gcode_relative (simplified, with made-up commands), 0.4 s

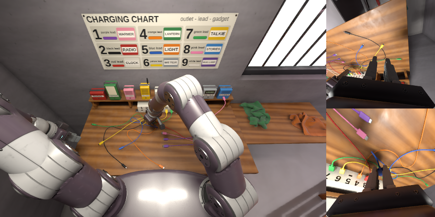R 464 74 913, 19 18 -96, -68 74 0, 16. L 301 420 1028, 24 -20 -95, 48 87 -6, 23. Base. Head 0 52. Camera 17 2 1618, 61 0 -79, 0 -100 0

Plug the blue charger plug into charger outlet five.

T1 G91 G1 X31.7 Y-32.2 Z-0.2 A0.3 B-0.1 C-16.5 S0.0
